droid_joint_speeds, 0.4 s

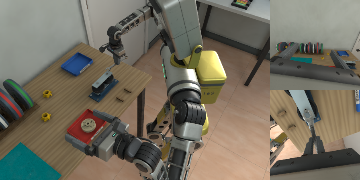R joints 56 83 -67 125 -99 84 0, 326 -342 132, -1 0 -100, 66 -75 0, 12. L joints 24 51 38 130 -90 76 -11, 393 307 500, 84 -53 -7, -53 -81 -24, 110. Torso joints 445. Base. Camera 257 646 1069, -2 -63 -77, -100 4 0

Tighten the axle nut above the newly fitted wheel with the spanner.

[-0.08, -0.01, -0.05, -0.06, -0.09, -0.12, -0.20, 1.00, 0.00, 0.00, 0.00, 0.00, 0.00, 0.00, 0.00, 0.00, 0.000, 0.000, 0.000, 0.000]
